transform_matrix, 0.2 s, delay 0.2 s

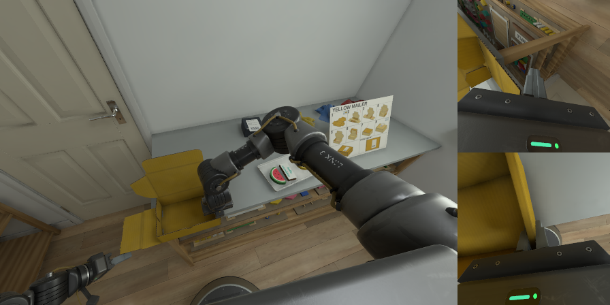R 431 -25 851, 21 2 -98, 11 -99 0, 9. L 349 340 786, 44 -57 -69, -9 74 -67, 0. Base. Head -11 46. Camera 129 -15 1513, 68 -13 -72, -19 -98 0
right matrix: 0.973 0.106 0.208 0.431 0.104 -0.994 0.019 -0.025 0.208 0.003 -0.978 0.851; gripper: 0.009
left matrix: -0.892 -0.092 0.444 0.349 -0.360 0.737 -0.572 0.340 -0.275 -0.669 -0.690 0.786; gripper: 0.000
base: 0.000 0.000 0.000
head: -0.195 0.807

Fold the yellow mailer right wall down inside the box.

right matrix: 0.973 0.105 0.207 0.431 0.104 -0.994 0.018 -0.025 0.208 0.004 -0.978 0.849; gripper: 0.004
left matrix: -0.895 -0.085 0.438 0.348 -0.352 0.738 -0.576 0.340 -0.274 -0.669 -0.690 0.800
